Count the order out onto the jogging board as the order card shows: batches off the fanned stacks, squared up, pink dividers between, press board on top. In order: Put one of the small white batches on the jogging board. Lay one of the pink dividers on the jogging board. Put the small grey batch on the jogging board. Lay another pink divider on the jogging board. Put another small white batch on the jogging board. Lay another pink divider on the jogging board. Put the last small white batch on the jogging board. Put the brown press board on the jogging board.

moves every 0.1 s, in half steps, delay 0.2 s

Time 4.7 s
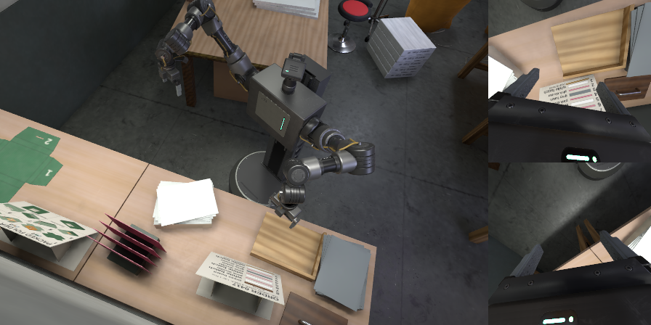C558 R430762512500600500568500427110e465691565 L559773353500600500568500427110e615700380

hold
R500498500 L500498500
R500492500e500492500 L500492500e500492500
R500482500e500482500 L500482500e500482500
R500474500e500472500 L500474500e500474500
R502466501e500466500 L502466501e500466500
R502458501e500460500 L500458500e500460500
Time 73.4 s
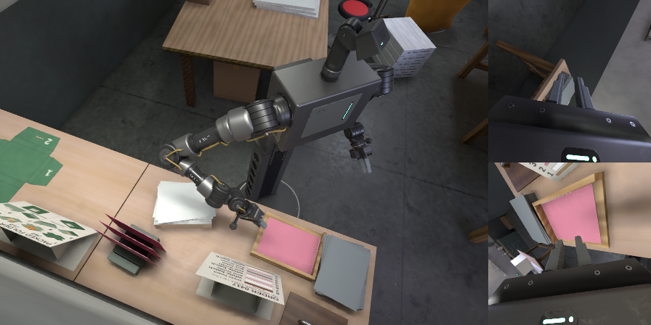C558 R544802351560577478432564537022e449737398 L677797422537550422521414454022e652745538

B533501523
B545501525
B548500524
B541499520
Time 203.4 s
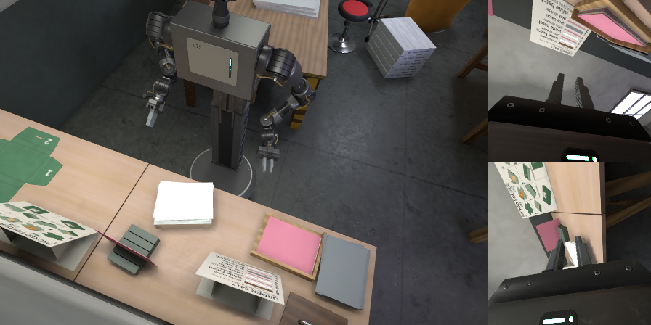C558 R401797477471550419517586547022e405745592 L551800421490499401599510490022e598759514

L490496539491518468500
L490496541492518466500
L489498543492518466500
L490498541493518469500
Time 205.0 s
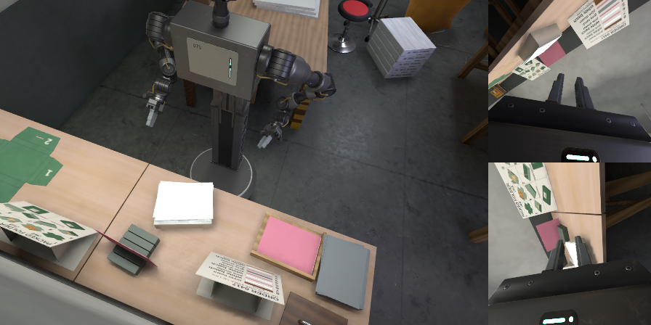C558 R401797477471550419517586547022e405745592 L544802459445509417551424458022e618742512

L498508539494510479500
L498504527496506486500
L498502512
hold
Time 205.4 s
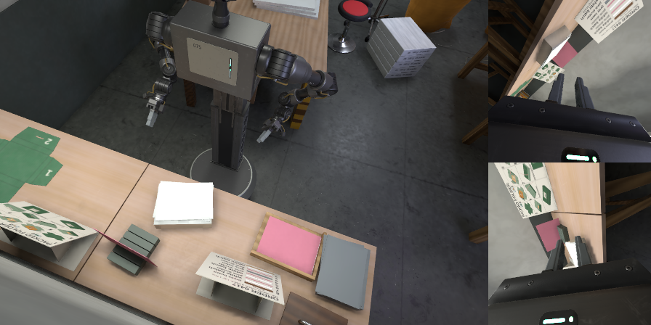C558 R401797477471550419517586547022e405745592 L544803468441514421535416459022e619740512

hold
hold
B504500496
B515500482
R498500499 L499500497501502498500 B529499464
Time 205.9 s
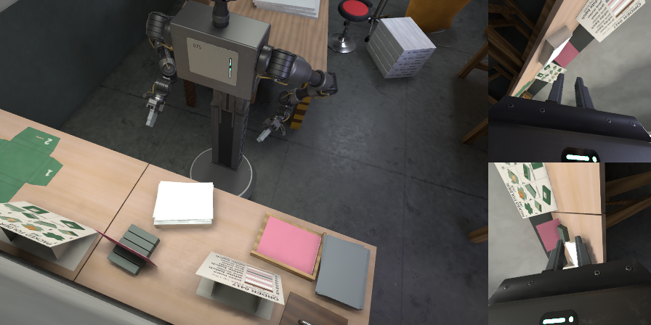C558 R401797477471550419517587547022e405745592 L543803468440514421534415459022e619740511

B537498453
B535499457
R497502495 B522499473
B508500487
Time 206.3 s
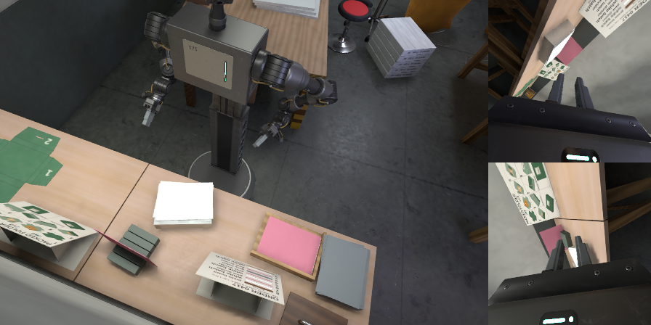C558 R393797476463550422522586545022e409745590 L534803452432515428529415455022e613740485

R508496515 B500500487
L508498515 B499500477
R502500501 B500500462
R494502492 B500500450
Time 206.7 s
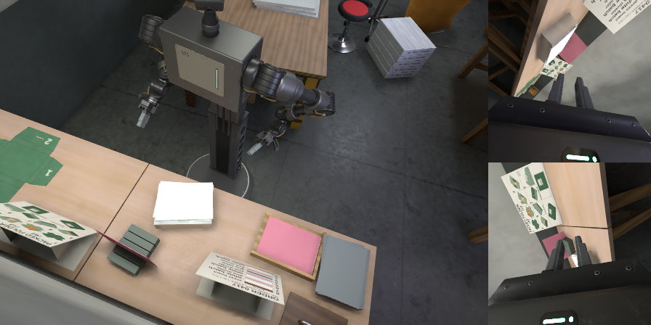C558 R391797479459550424524587544022e413745592 L530803448429515431527415454022e611740477

B500500439
L498500499 B500500430
B500500424
B500500420
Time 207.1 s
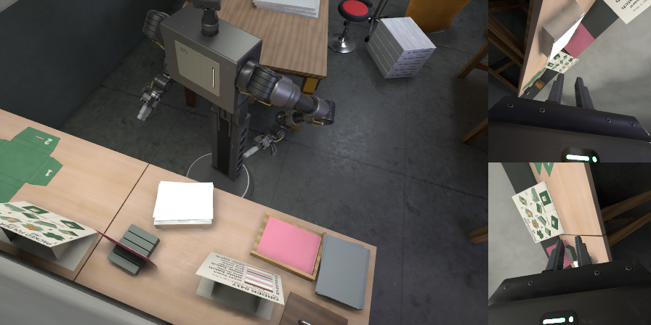C558 R387797492448551431531586540022e428745603 L521804441420515443519415450022e606740457

R500500500 L499500497 B500500418
B500500420
B500500424
B500500430
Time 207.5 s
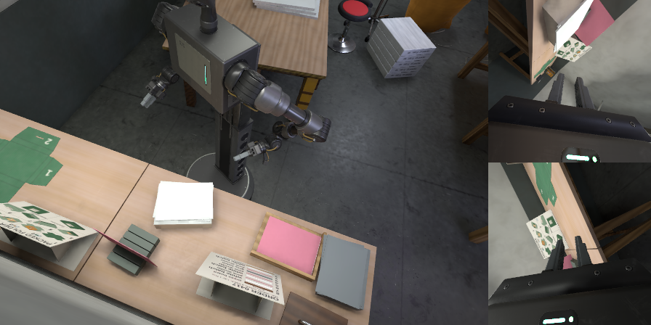C558 R389797519432550446540586531022e453745614 L505803435408515465506415447022e593740431

B500500437
B500500447
R499500497 B500500458
R499500496 L501500498 B500500471
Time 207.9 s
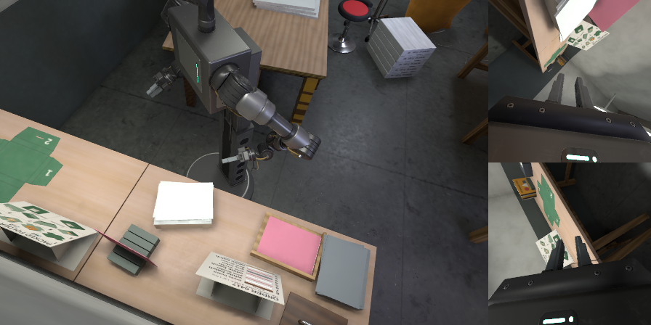C558 R393797535424550458544587524022e474745619 L494803433403515481497415447022e578740413

L502500501 B500500485
R501500498
hold
hold
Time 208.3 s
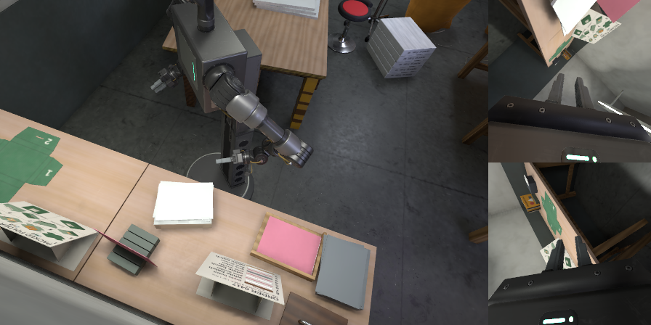C558 R396797541421550464546586521022e481745619 L489803433402515488493415447022e573740409

hold
L500502494498504499500
L500502487496510499500
L501504475490518497500
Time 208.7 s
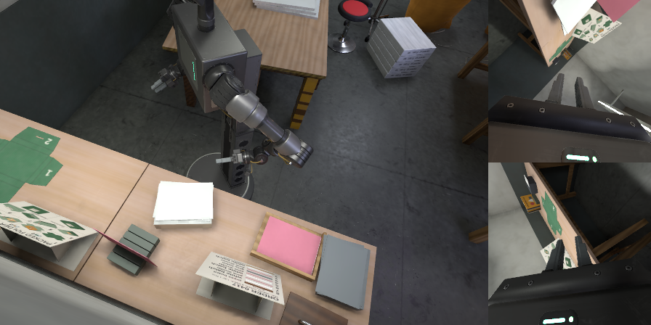C558 R396797541421550464546587521022e481745619 L489803433402515488494415447022e573740408

L502508465489526496500
L502510453485532495500
L502512446482534497500
L501512442480534496500
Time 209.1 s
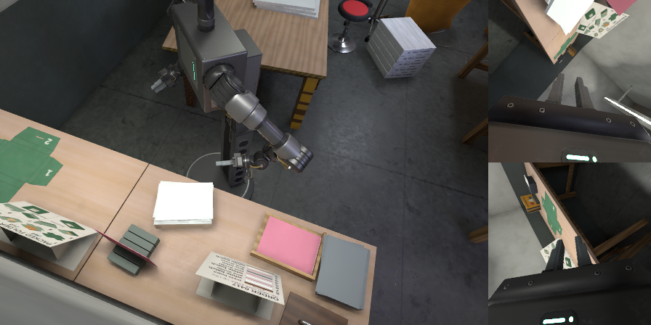C558 R396797541421550464546587521022e481745619 L489805428401517501485412455022e570736395

L502514440480534496500
L501516437481534494500
L502518434481534494500
L498518430480534496500
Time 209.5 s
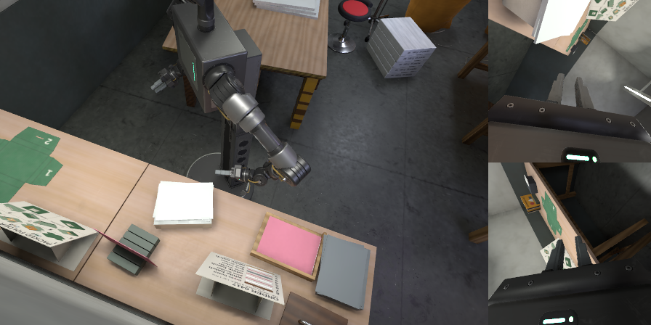C558 R396797541421550464546586521022e481745619 L490807416405521521474408472022e562730379

R500500500 L499520429482534497500
L498522426483534495500
L498522424481534494500
L500518427481534494500
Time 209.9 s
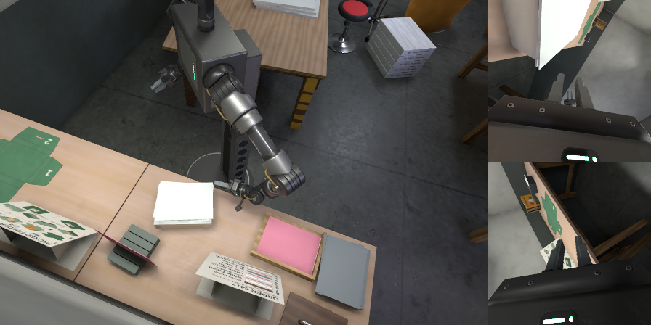C558 R396797541421550464546586521022e481745619 L490811402413527540466406491022e554724367

L503512428481534494500
L505506428481534492500
L509502431481534492500
L511496436481534492500
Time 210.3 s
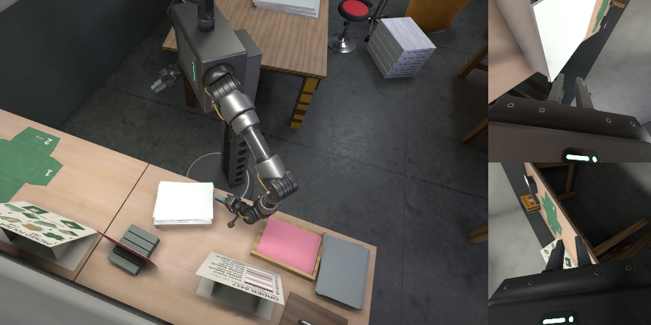C558 R396797541421550464546586521022e481745619 L490814387425537555463408512022e545719358

L514490440479534494500
L515484444479532494500
L517482453481528494500
L513484466487520496500
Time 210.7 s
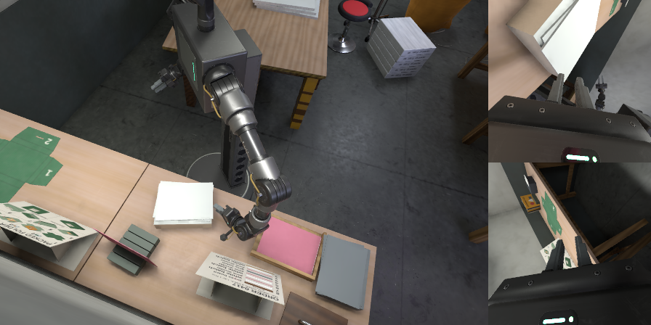C558 R396797541421550464546586521022e481745619 L492813374441548565464413533022e538711352

L509488478490514497500
L505494489
hold
hold
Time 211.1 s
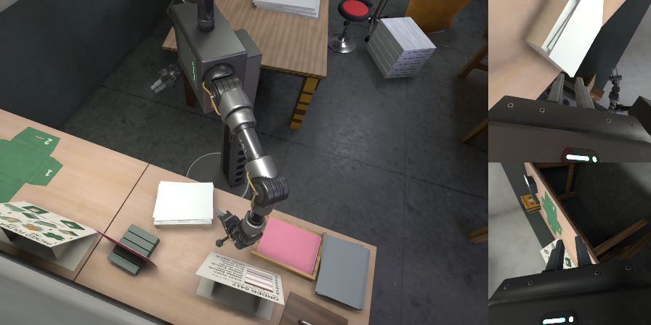C558 R396797541421550464546586521022e481745619 L495810367451556567467417545022e536706349

hold
hold
hold
L497500501
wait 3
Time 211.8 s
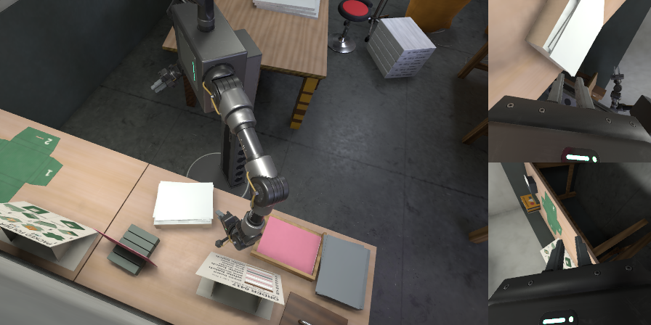C558 R396797541421550464546586521022e481745619 L495810367452556567467417545022e536706349

L499510502503500503500
L499522504507500504500
L496540505514500509500
L494554505517500512500
L496564507521500515500
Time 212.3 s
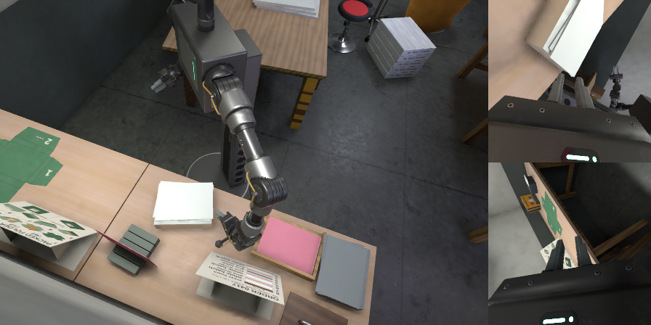C558 R396797541421550464546586521022e481745619 L494813368450553569469415543022e535713351

L494564506519500514500
L496550507515500511500
L494532506510500507500
L486518510
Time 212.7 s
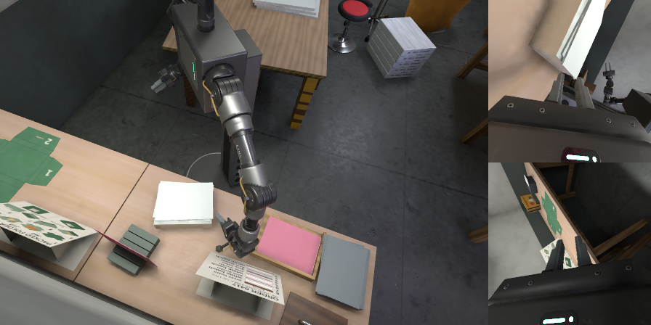C558 R396797541422550464546586521022e481745619 L493826369446536576478407529022e527735358

L475510513
L476504511
L481500509
L490496505
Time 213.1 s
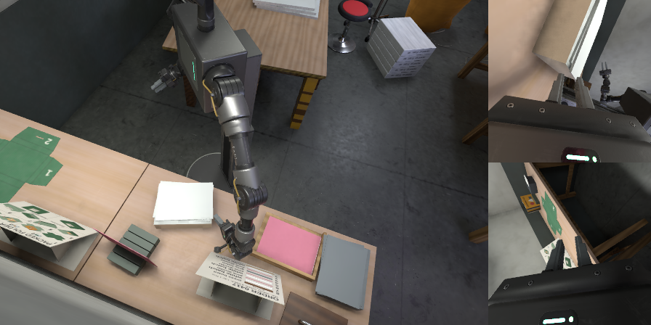C558 R396797541421550464546586521022e481745619 L490829371445534576480406527022e524739360

L495492503
L500484500
L500480500
L498480499
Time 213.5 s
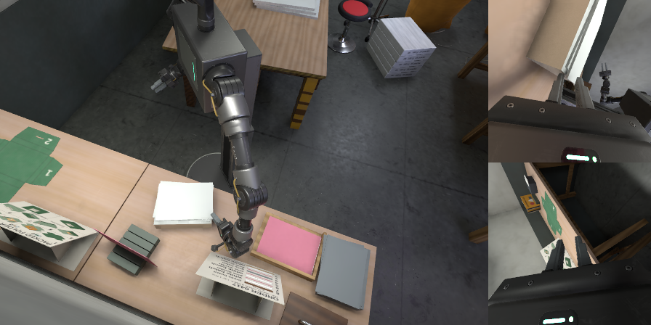C558 R396797541421550464546587521022e481745619 L488828372445534576480406527022e525737358

L495486503
L487492507
L482496509
L478498510
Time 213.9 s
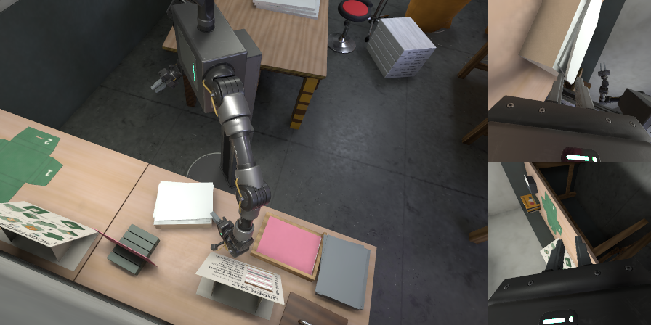C558 R396797541421550464546586521022e481745619 L488825372445534576479406528022e527733357

L481500509
L487502507
hold
hold
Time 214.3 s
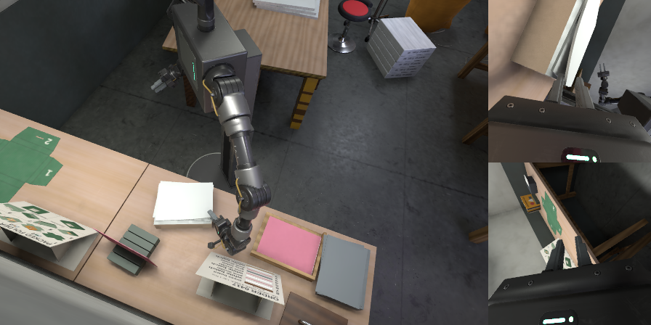C558 R396797541421550464546586521022e481745619 L484824373445534576480406528022e526733356

L502500501500500500478
hold
hold
hold
hold
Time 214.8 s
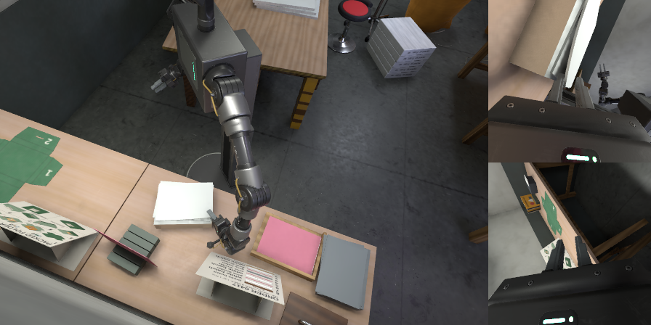C558 R396797541421550464546586521022e481745619 L484825374445534576480406528007e526733357

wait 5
L500498500
hold
hold
hold
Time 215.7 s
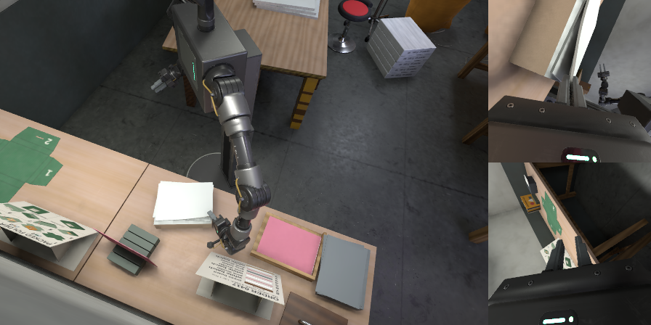C558 R396797541421550464546586521022e481745619 L484825374445534576480406528004e526733356

L500494500499500497500
L498484499496500492500
L496470501491500482500
L494458500489500474500
L493446502489500469500
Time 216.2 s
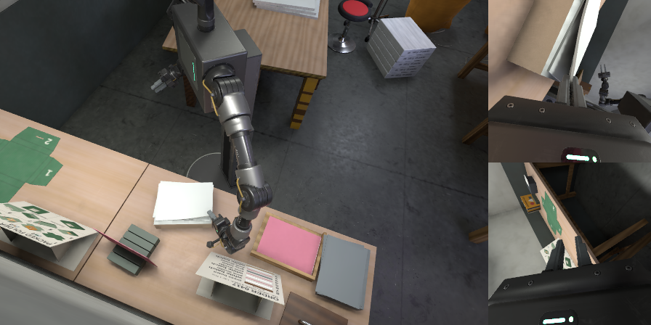C558 R396797541421550464546586521022e481745619 L483822374447539575474408530004e528727354

L490436505489500469500
L482426509492498472500
L477418512495498475500
L472412515496498478500
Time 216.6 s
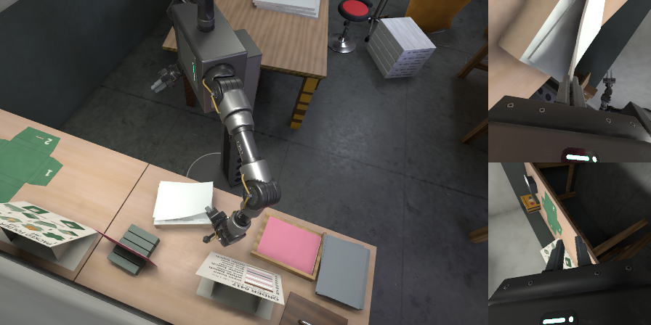C558 R396797541421550464546587521022e481745619 L480808375457556571455419537004e532708348

L467410517498498480500
L459412523500496485500
L454412526501496490500
L450410526500496492500
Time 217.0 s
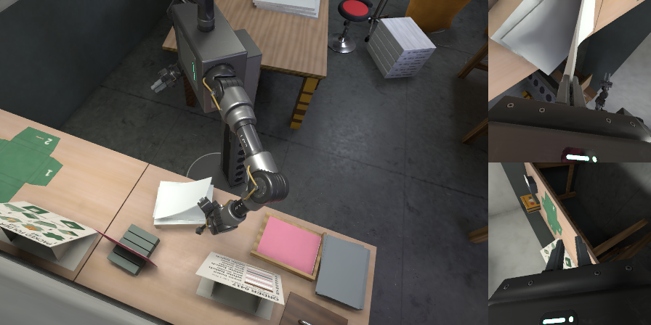C558 R396797541421550464546587521022e481745619 L474792378462562569445425537004e534693347

L449410528502496492500
L447410530502496492500
L446410532502498494500
L444410531501498496500
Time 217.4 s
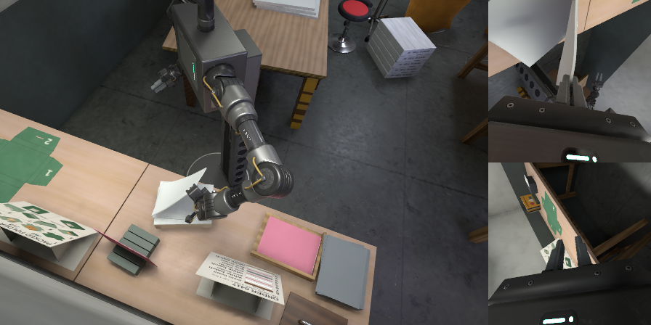C558 R396797541421550464546587521022e481745619 L464774384464564568440428535004e536684347

L444412531
L444414531
L441414530
L435422522501496498500
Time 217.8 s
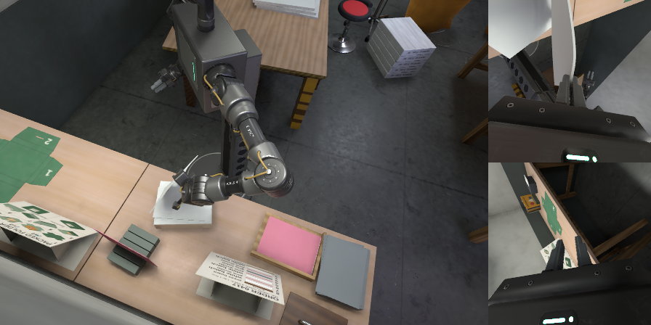C558 R396797541421550464546586521022e481745619 L453757390465564568438429535004e536682347

L427434513499490496500
L411448504499480496500
L397456495499472496500
L393458488501468498500
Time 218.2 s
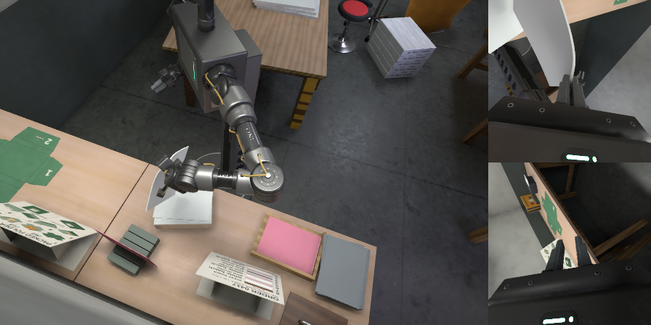C558 R396797541421550464546587521022e481745619 L439743394462566565435431531004e529691345

L398454485499468502500
L412448479501468509500e454514492
L427444473503468511500e472502496
L440442465502468513500
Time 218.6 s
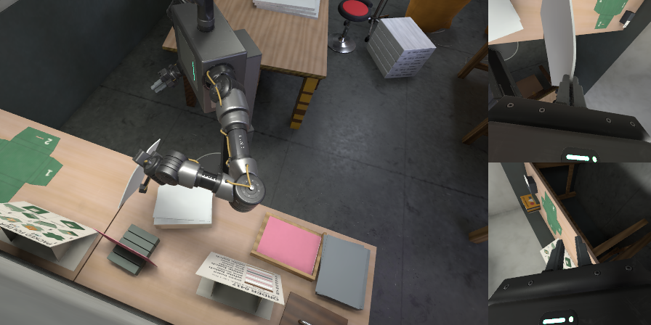C558 R396797541422550464546586521022e481745619 L418734391448565555430431516004e515700342

L451446462501470511500
L465458464501478509500
L478474476502486507500
L491488489501492504500
